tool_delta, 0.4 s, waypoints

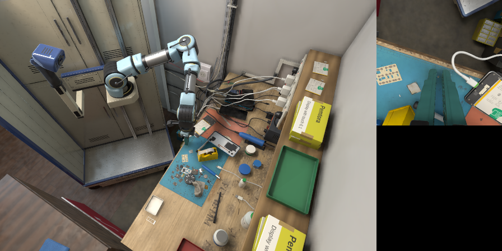R -35 948 560, -2 100 0, 26 1 96, 8. Camera 970, -2 82 58, 100 3 0

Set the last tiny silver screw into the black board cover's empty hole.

R501499506501499498501
